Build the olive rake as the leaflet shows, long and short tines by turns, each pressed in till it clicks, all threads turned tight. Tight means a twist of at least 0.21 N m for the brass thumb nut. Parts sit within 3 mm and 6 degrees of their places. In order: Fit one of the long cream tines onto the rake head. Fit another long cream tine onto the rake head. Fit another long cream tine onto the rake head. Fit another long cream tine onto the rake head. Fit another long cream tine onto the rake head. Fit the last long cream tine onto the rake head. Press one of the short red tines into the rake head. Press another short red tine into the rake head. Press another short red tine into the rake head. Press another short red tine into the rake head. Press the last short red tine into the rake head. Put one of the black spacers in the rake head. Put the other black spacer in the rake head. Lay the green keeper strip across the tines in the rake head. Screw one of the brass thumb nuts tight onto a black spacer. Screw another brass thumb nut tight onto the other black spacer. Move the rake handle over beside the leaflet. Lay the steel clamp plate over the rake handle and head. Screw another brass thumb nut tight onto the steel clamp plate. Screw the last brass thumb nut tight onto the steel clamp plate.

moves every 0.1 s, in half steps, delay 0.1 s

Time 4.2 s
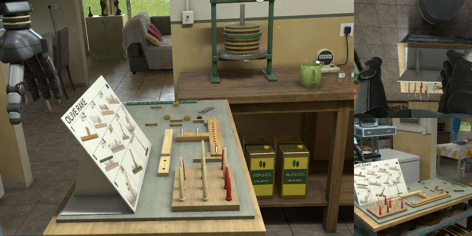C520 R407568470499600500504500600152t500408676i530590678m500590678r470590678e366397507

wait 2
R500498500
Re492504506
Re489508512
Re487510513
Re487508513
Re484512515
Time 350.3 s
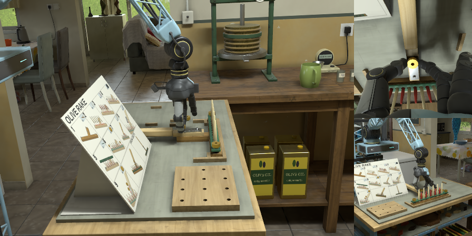C520 R496626569499600500537500593022t500475675i530614666m500521677r470614666e427465553

R500498500499508498500t500498500
R500500500500430500500m500501499
R499500498500396500500
R499500498500394500500r500501499
R498500501498396501500t500501500e499512454
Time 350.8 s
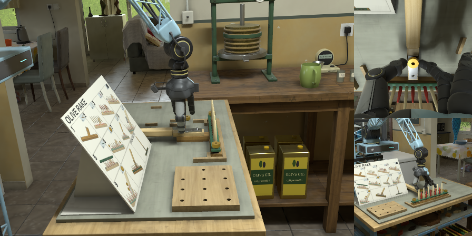C520 R496625569500600500488500599027t500473675i530618663m500523677r470618663e427466546

R499502498500398500500t500500501i500507494m500502501r500506494
R499502498500400500500t500499500m500502501
R499500498500402500500t500502500i500505495m500497500r500507494
R500498500500454500500i500503497m500498500r500507494
R500500500500532500500i500501499r500505495
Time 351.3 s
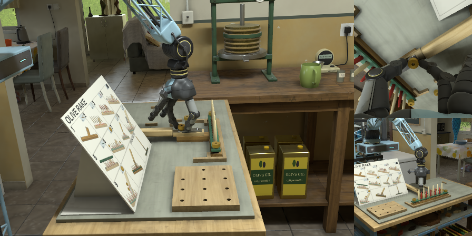C520 R496625569500600500421500561027t500473676i530623658m500524678r470621660e427470535

R501500504500584500500t500505499i500497503m500494498r500501499
R501500504500602500500t500507498i500493506m500489497r500494505
R502500499502604499500m500490497r500492506
R502498499502602499500t500508498i500492506m500491498r500492506
R500498500500602500500t500505499i500497502m500494498r500497502
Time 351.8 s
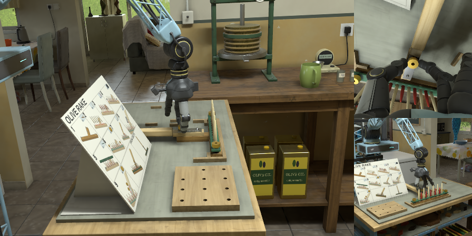C520 R496626569500600500497500600022t500476675i530617663m500521677r470616664e427466548

R500498500500604500500t500501500i500502498m500498500r500504497
R501498502500594500500t500499500i500505496m500500499r500506496
R501498502500554500500t500498500m500501500
hold
Rm500501500
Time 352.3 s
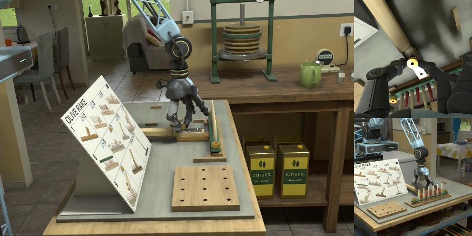C520 R497626569500600500557500582025t500474676i530620661m500522677r470621660e427464557

Rm500501500
R498500501500486500500t500500499
R497500500500446500500
R499500498500408500500
R500500497500394500500
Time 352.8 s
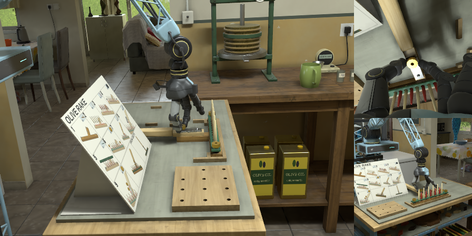C520 R496625569500600500523500597026t500473675i530620661m500523677r470621660e427465552

R502500499500394500500
R499500498498396501500
R497500500500398500500t500500501i500505496m500500501r500504497
R499500498500400500500
R499500498500410500500t500503500i500501499m500495499r500501499
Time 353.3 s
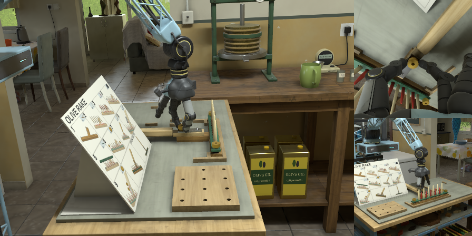C520 R496625569500600500432500573028t500473676i530624658m500524678r470623659e427469537

R500502500500478500500t500506498i500495504m500490497r500496503
R501502502502556499500t500507497i500492507m500489496r500492507
R504498505500594500500t500505498i500492506m500491497r500491507
R502498503500602500500i500492506m500490497r500493505
R504498502502604499500i500492506m500491497r500494504
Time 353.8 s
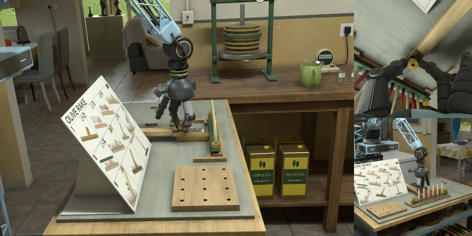C520 R496626569499600500464500593023t500476675i530615665m500522677r470612667e427467542

R504496502500606497500t500506499i500492505m500490497r500494504
R506498501500608500500t500503499i500497502m500494498r500498501
R504498499500610500500t500501500i500503498m500499500r500502499
R504498499500570500500t500499500i500506496m500501500r500504497
R503498500499484498500m500501500
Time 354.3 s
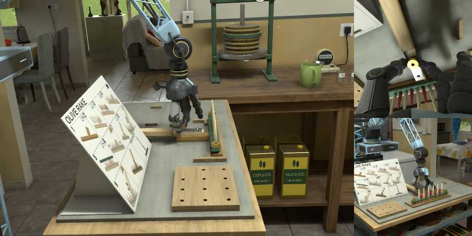C520 R496626569500600500549500587025t500474675i530612667m500522678r470612668e427464555

R500498500500418500500m500501500
R499498498500396500500r500504497
R499500498500396500500r500504497
R500502500500398500500r500504497
R500502500500400500500i500511491m500501500r500517487
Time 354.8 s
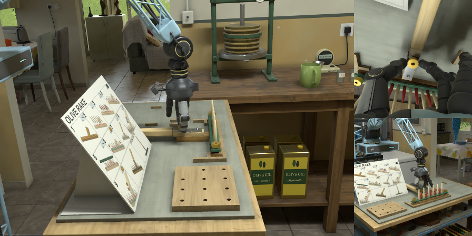C520 R496626569500600500464500593026t500474675i530614666m500524678r470607671e427467542

R499500498500400500500t500502500i500510492m500497499r500517487
R499500498500410500500t500504499i500503497m500492498r500513490
R500500500500476500500t500507498i500494505m500488496r500500499
R502500503500554500500r500492506
R504498505500594500500i500492506
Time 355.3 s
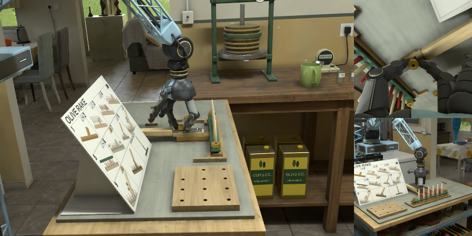C520 R496626569499600500432500573023t500476675i530617663m500523677r470617663e427470537

R504498505502604499500i500492506m500489497r500492506
R503498500502604499500t500506498i500492506r500492505
R502498499499604498500i500492505r500492505
R503500500500606500500t500503499i500497502m500495498r500498501
R501498502500608500500t500501500i500503498m500499500r500505497
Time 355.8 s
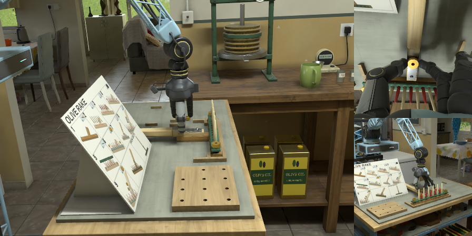C520 R496626569500600500523500597022t500476675i530606671m500521677r470607670e427465551

R502498499500568500500t500499500i500506496m500501500
R500498500500480500500m500501500
R498500501500414500500
R499500498500394500500i500504497
R500500500498396501500
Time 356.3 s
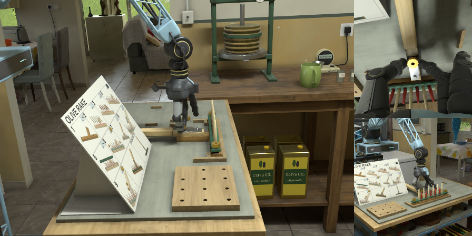C520 R496625569500600500502500600026t500474675i530609670m500523677r470612667e427466548

R497502500498398501500
R499502498500400500500t500499501i500514488m500501501r500512490
R499500498502400499500t500501500i500513489m500497500r500511491
R500500500500410500500t500504499i500509493m500492498r500504497
R499500498500476500500t500507498i500500499m500488496r500492506
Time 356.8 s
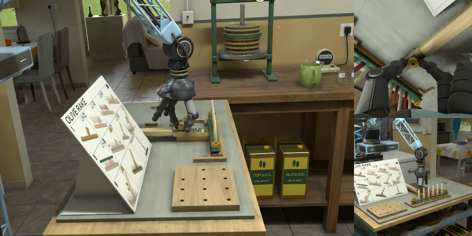C520 R496626569500600500421500561026t500474676i530618663m500523678r470622659e427471534

R502500503502554499500i500495504r500492506
R504498505502594499500i500492506r500492506
R504498505500604500500t500506498i500492506m500488496r500492505
R504498502500604500500i500492505m500489497r500492505
R504498502499606498500i500494504r500492505
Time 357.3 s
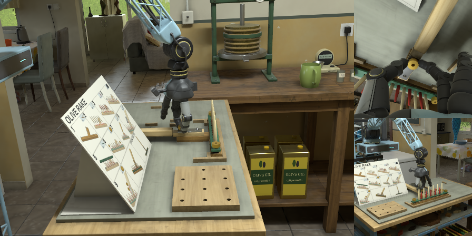C520 R496626569499600500482500598023t500476675i530610669m500522678r470609669e427467544

R506498501499610498500t500504499i500499501m500494498r500498501
R506498501502612499500t500501500i500504498m500499500r500504498
R506498501502570499500t500499500m500501500r500506497
R504498499499484498500m500501500
R502500499499418498500t500499500m500501500
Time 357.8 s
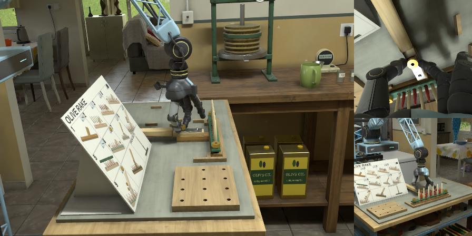C520 R496626569500600500540500592026t500474676i530610669m500523678r470611668e427465553

R499500498500396500500m500501500
R499500498498396501500
R500500500498398501500i500503498r500501499
R500500500500400500500t500502500i500515488m500498500r500513489
R499500498500400500500i500514489m500497499r500512490
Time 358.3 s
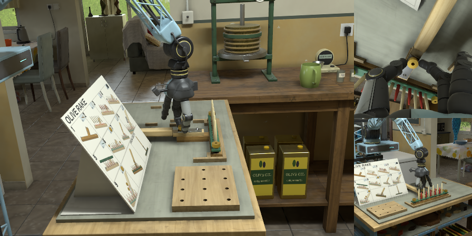C520 R496626569500600499447500585027t500474676i530613667m500524678r470614666e427469539

R499500498500410500500t500505499i500508493m500492498r500506495
R500502500500476500500t500507498i500497502m500488496r500492506
R502500503502552499500i500492506r500492506
R504498505502594499500i500492506r500492506
R502498503502604499500t500506498i500492506m500488496r500492505
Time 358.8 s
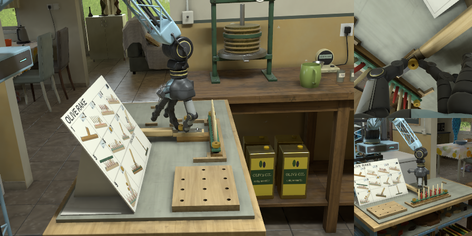C520 R496626569500600500446500584022t500476675i530616664m500522677r470614665e427469539

R501498502500604500500i500492505r500492505
R503498500500606500500i500492505m500490497r500492505
R504498502500606500500t500503499i500498501m500495499r500499501
R503498500500606500500t500501500i500505497m500500501r500505497
R503498500500584500500t500499500m500501500
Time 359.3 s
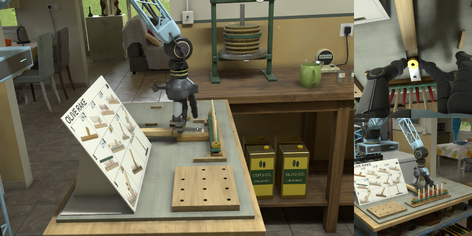C520 R496626569499600500541500591023t500476676i530609669m500522678r470608669e427465553

R503498500499542498500
Rt500499499m500501499
Rm500501499
hold
R500500500500476500500m500501500
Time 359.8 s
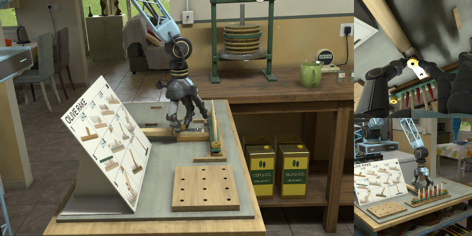C520 R496626569500600500557500582027t500473675i530613666m500523677r470612667e427464556

R500498500500438500500
R499498498500410500500
R499500498500402500500
R500500500500402500500
R500500500500402500500
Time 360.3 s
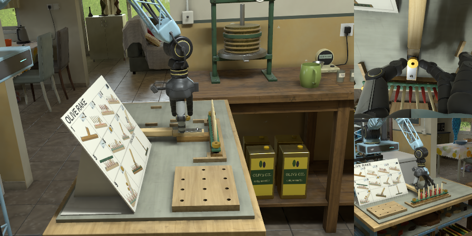C520 R496625569500600500483500599027t500474675i530613666m500524677r470612667e427466545

R499500498500424500500
R499500498500464500500t500499501i500505496r500506496
Ri500507494m500501501r500508494
Ri500507494r500508494
Rt500502500i500508493m500498500r500509493
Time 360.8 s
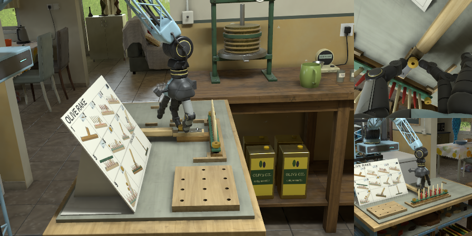C520 R496625569500600500451500587029t500473676i530619662m500525678r470618662e427468539

Rt500505500m500495500
hold
Rt500505500m500499500
Rt500504499i500500501m500493498
Rt500515494i500497503m500476490r500497503
Rt500525489i500493506m500461480r500493506
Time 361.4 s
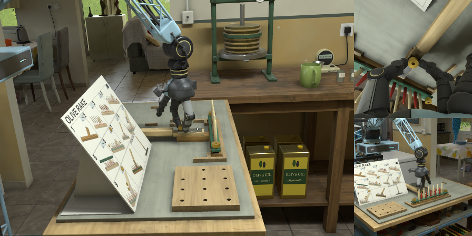C520 R496625569500600500451500587022t500477676i530625657m500522678r470625657e427468539

Rt500528486i500493506m500457476r500492506
R500500500500516500500t500529486i500492506m500457476r500492506
R500500500500546500500i500492506r500492506
R500500500500550500500t500528487i500492506r500492505
R500500500500526500500i500492505r500492505
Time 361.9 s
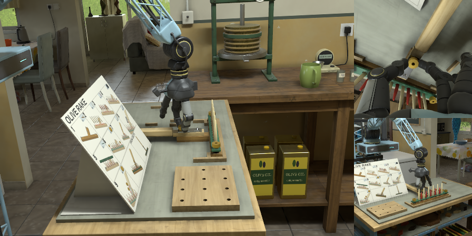C520 R496626569500600500470500596019t500478675i530614666m500520677r470614666e427467543

Ri500492505r500492505
Ri500492505r500492505
Ri500492505r500492505
R500500500500512500500i500492504r500492504
R501500502500532500500
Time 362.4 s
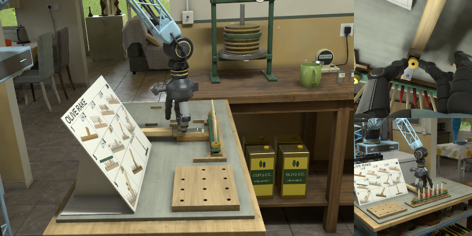C520 R496626569500600501477500597019t500478675i530602673m500520677r470602673e427467543

R501500502498534501500r500495502
R501498502497518500500i500496502r500496502
R501500502499506498500
hold
hold
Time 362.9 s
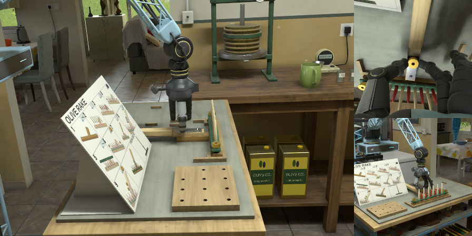C520 R496626569500600500496500600019t500478675i530595676m500520677r470595676e427466547

R501500502500530500500
R501498502500556500500
R501498502500542500500
R501498502500516500500
hold
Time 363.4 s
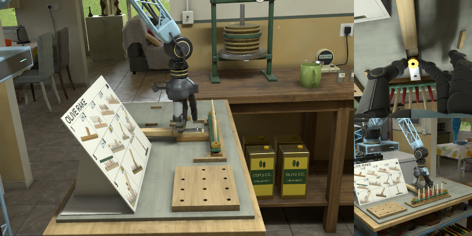C520 R496626569500600500523500597019t500478675i530594677m500520677r470594677e427465550

hold
R501498502500530500500
R501498502500556500500
R501498502500542500500
hold
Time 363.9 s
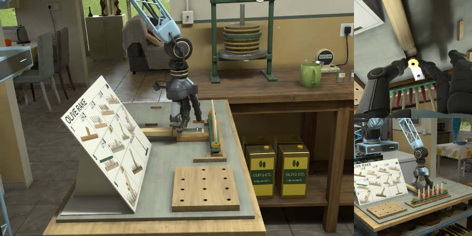C520 R496626569500600500547500588019t500478675i530594677m500520677r470594677e427464554

hold
R503498500499502498500
R503498500499510498500
R503498500500518500500
R503498500500514500500
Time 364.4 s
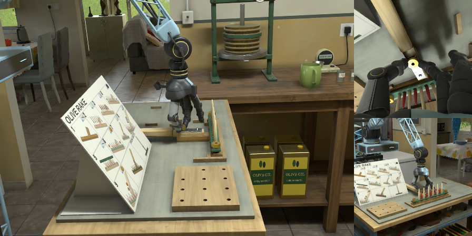C520 R496626569500600500553500585019t500478675i530594677m500520678r470594677e427464555

hold
hold
Rt500522491m500466484
Rt500508498m500488496
Rt500499500m500501500
R504500502
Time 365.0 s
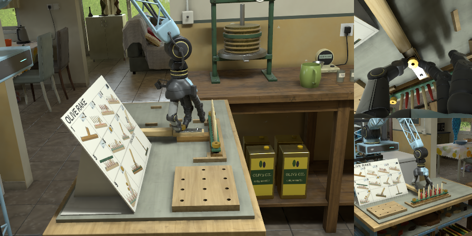C520 R496625569500600501556499583021t500477676i530594677m500521678r470594677e427464555

Rm500501500
Rt500500499m500501500
Rt500498499m500503500
R500500500t500498499
Rm500503500
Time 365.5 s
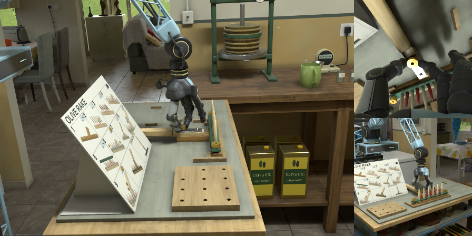C520 R497626569500600500557500582027t500473675i530594677m500524678r470594677e427464556

Rt500499500
hold
Ri500507497m500501500r500507497
Ri500517491r500517491
Ri500521487m500501500r500517491
Rt500499501i500520487r500516490
R500500500500494500500i500513490r500512491
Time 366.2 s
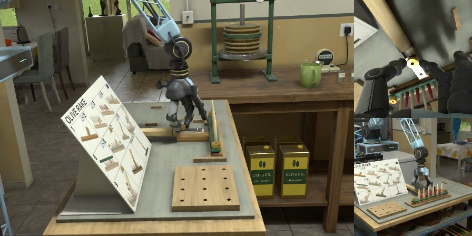C520 R496626569500600500556500583030t500472675i530611668m500526678r470610669e427464556

R500500500498460501500i500510492r500508493
R500500500498424501500i500506495r500508493
R499500498500408500500r500507494
R499500498500406500500
R499500498500404500500
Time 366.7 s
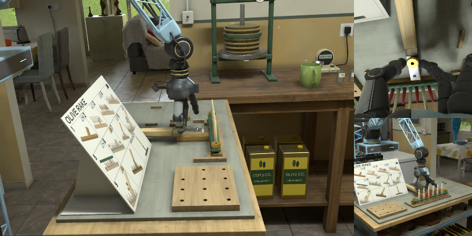C520 R496626569500600500504500600032t500471676i530625657m500526678r470623658e427466546

R500500500500412500500
R500500500500446500500
R500500500500482500500
hold
Rt500502500m500498500
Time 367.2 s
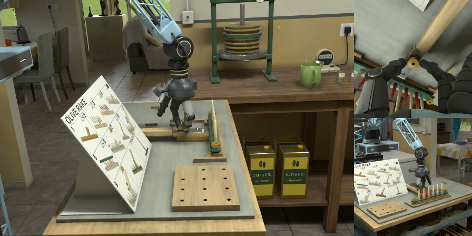C520 R496626569500600500454500589032t500471676i530624657m500526678r470624657e427468540

Rt500506500m500495500
hold
Rt500506500m500495500
Rt500501499m500498499
Rt500513495i500498502m500480492r500497503
Rt500524489i500495504m500463481r500493506
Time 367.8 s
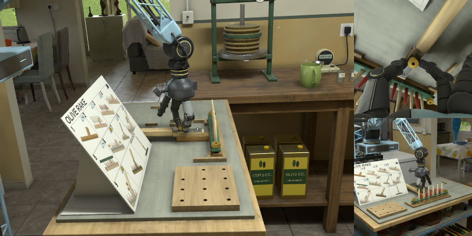C520 R496626569500600500454500589025t500475676i530624657m500523678r470624657e427468540

Rt500533483i500491507m500452471
R500498500500504500500t500532484i500492507m500454473r500492506
R500498500500530500500i500492506m500454473r500492506
R500498500500554500500i500492506r500492506
R498498501500540500500i500492505r500492505
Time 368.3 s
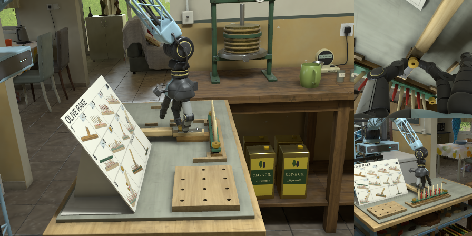C520 R497626569500600500468500595019t500478675i530614666m500520677r470614666e427468543

R498498501500514500500i500492505r500492505
Ri500492505r500492505
Ri500492504r500492505
R498498501500504500500
R498498501500522500500
